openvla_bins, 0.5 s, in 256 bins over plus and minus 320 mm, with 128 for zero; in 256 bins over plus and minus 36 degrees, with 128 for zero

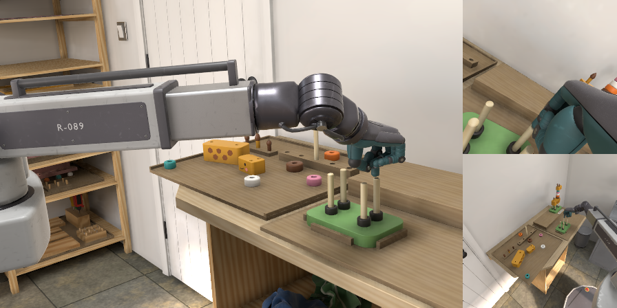R 262 34 986, 22 84 50, 80 -45 40, 0, tips 22 45 80, 18 50 119, 6 37 87, -9 31 78, -19 32 71. Base. Camera 447, -6 -96 -27

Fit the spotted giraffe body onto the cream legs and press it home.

127 120 126 128 128 128 0 128 128 128 128 128 128 128 128 128 128 128 128 128 128 128 128 128 128
